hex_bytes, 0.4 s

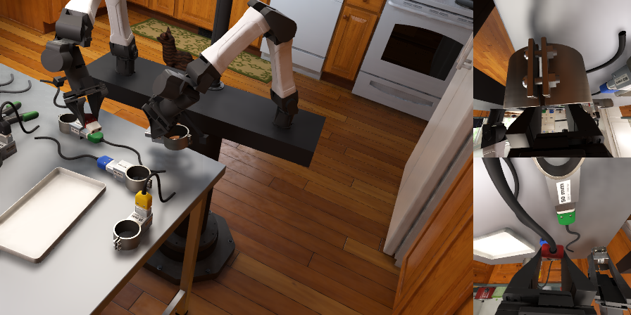R -305 682 971, 43 83 -36, 70 -5 71, 35. L -116 720 1012, -62 75 24, -29 7 -96, 40. Camera 1581, 10 60 79, 99 -17 0

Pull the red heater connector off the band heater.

61E5A7914917780936A9B7FC84B9BD8056998D59AE
